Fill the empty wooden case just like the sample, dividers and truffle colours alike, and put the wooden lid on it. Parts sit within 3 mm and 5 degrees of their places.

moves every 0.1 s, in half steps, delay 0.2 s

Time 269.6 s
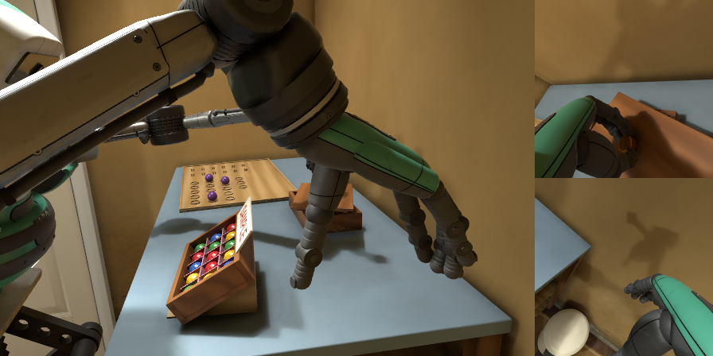C516 R519540319500600500598500522096t515488623i521606624m504606625r487607622l472604602e434526267 L529571469500600499446499416015t515468624i524438625m505438625r490458556l478458551e436530482

L489510568500466502500e499502502
L491508558500472500500
L492510545500480500500
L495506530500490500500
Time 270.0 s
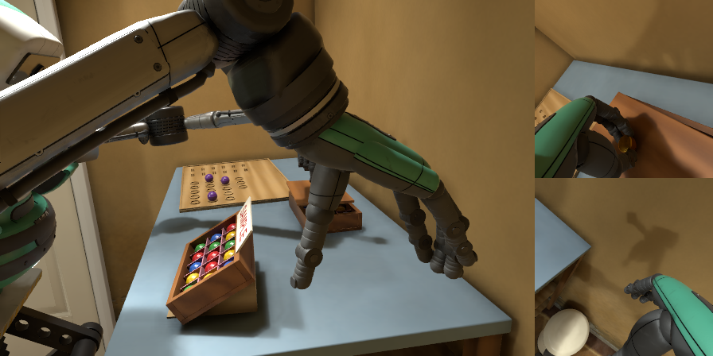C516 R519541319500600500598500522096t515488623i521606624m504606625r487607622l472604602e434527267 L527573481500600500465500406015t515468624i524438625m505438625r490458556l478458551e436531483

L497504513500496500500
hold
hold
L500496500
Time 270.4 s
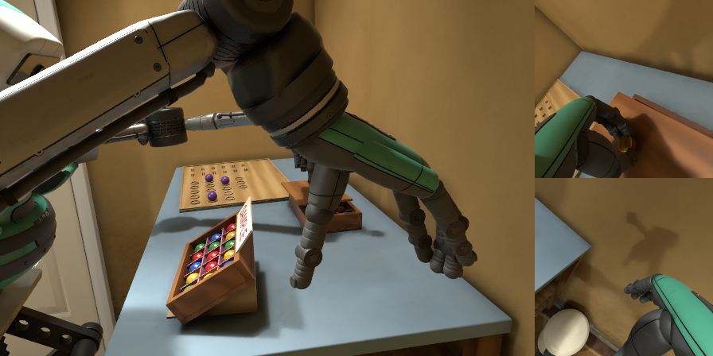C516 R519540319500600500598500522096t515488623i521606624m504606625r487607622l472604602e434527267 L527574485500600500469500405015t515468624i524438625m505438625r490458556l478458551e436531483

L504494491501502498500
L513490476502502491500
L518492465501504487500t501483494r499499500
L517500467501504487500
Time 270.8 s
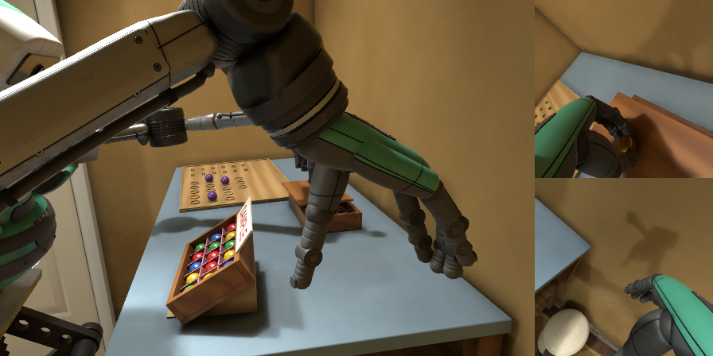C516 R519540319500600500598500522096t515488623i521606624m504606625r487607622l472604602e434527267 L528574483502600500468501405015t515468624i524438625m505438625r490458556l478458551e436531483

L511508477500502490500
L506508490
L502506500
L498504500
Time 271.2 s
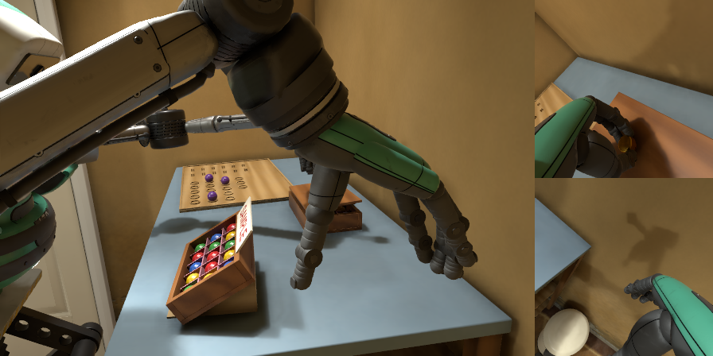C516 R519540319500600500598500522096t515488623i521606624m504606625r487607622l472604602e434527267 L531575478509600500467503406015t515468624i524438625m505438625r489457556l478458551e437533482

L496504501
hold
L497500503
L497498503500500502500
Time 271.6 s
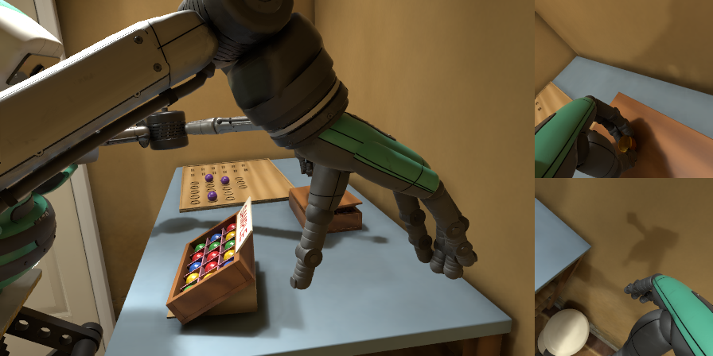C516 R519540319500600500598500522096t515488623i521606624m504606625r487607622l472604602e434527267 L531576479509600500467503406015t515468624i524438625m505438625r489457556l478458551e436533482

L498500500503500503500
L500502498503500505500
L501506498503500505500
L502506500503500505500
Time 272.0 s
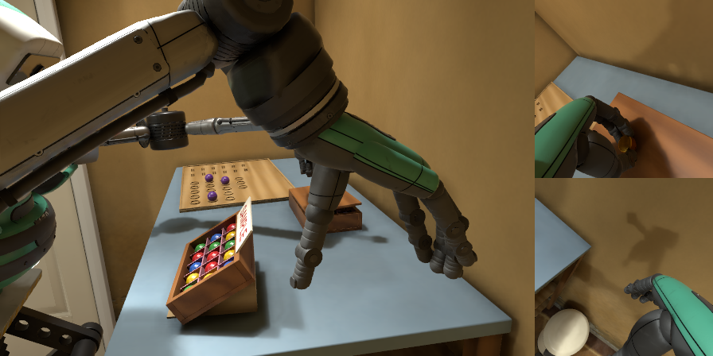C516 R519540319500600500598500522096t515488623i521606624m504606625r487607622l472604602e434527267 L530576479507600502467504406015t515468624i524438625m505438625r489457556l478458551e437533481

L502504500503500505500
L502502500
L500502500500500502500
L500500500500500502500
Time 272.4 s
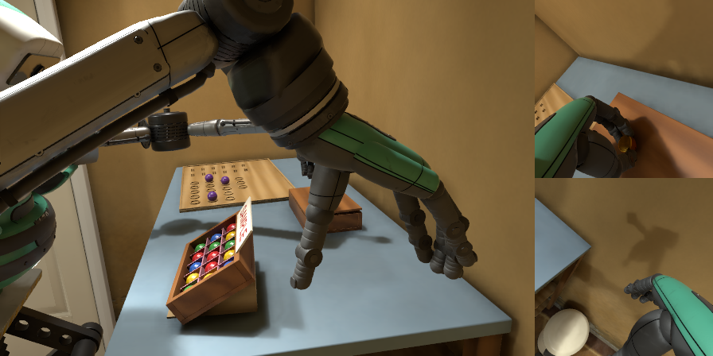C516 R519540319500600500598500522096t515488623i521606624m504606625r487607622l472604602e434527267 L531578479503600503467504406015t515468624i524438625m505438625r489457556l478458551e439533479

hold
hold
hold
L498500500t500491497i499505498m500504498
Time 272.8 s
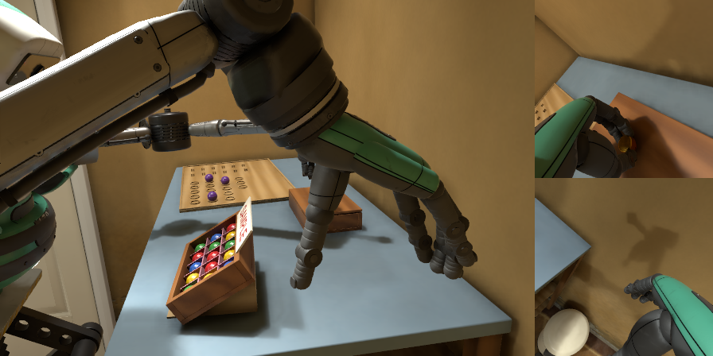C516 R519540319500600500598500522096t515488623i521606624m504606625r487607622l472604602e434527267 L531578479502600504467504406015t515468624i524438625m505438625r489457556l478458551e439533478

Lt500501500i500501500m500501500
Li500499500m500499500
Lt500501500i500498500m500498500
Lt500501500i500497500m500497500
Lt500502500i500497500m500497500
Lt500509500i500491500m500492500r500502503l500501503
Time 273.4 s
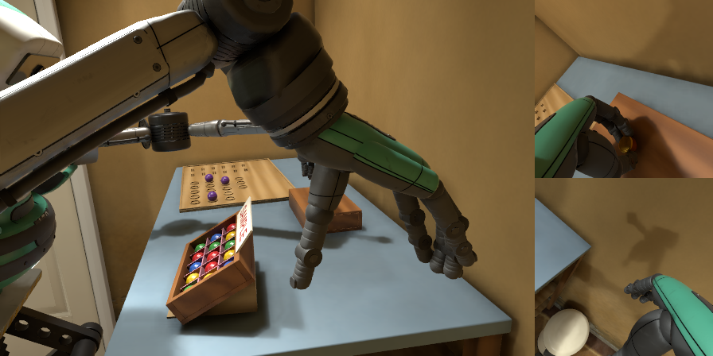C516 R519540319500600500598500522096t515488623i521606624m504606625r487607622l472604602e434527267 L531578479502600504467504406020t515471624i524436625m505436625r489457556l478458551e439534478

Lm501492500r501503504
Lr500502506l501502506
L500498498r500500504l501501503
Lr500500503l500500503
